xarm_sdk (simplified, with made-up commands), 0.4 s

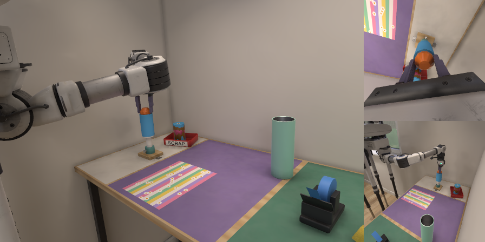R 798 77 1016, 0 0 -100, -28 96 0, 46. Base. Camera -19 -624 1232, 82 52 -25, 52 -85 -7
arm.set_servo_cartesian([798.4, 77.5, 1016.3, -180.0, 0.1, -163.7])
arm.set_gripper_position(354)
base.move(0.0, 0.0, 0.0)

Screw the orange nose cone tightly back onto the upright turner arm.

arm.set_servo_cartesian([798.4, 77.8, 1016.3, -180.0, 0.1, -217.6])
arm.set_gripper_position(278)
